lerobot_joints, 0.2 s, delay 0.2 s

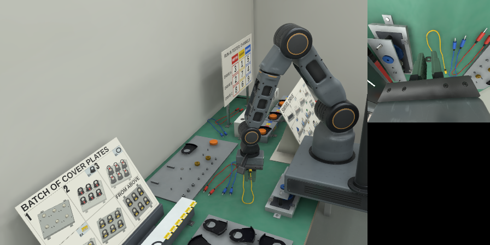R joints -34 25 137 0 19 110, 311 171 118, -1 -1 -100, 97 24 -1, 14. Torso joints 579. Base. Camera -71 1154 878, 50 -75 -44, -86 -51 -11
{"j1.pos": -34.2, "j2.pos": 24.7, "j3.pos": 136.6, "j4.pos": -0.2, "j5.pos": 19.4, "j6.pos": 110.2, "grip.pos": 15, "t1.pos": 579.5, "forward.pos": 0.0, "left.pos": 0.0, "turn_left.pos": 0.0}

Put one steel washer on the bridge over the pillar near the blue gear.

{"j1.pos": -34.9, "j2.pos": 26.2, "j3.pos": 137.4, "j4.pos": 0.0, "j5.pos": 16.9, "j6.pos": 110.1, "grip.pos": 7, "t1.pos": 579.5, "forward.pos": 0.1, "left.pos": 0.0, "turn_left.pos": 0.0}
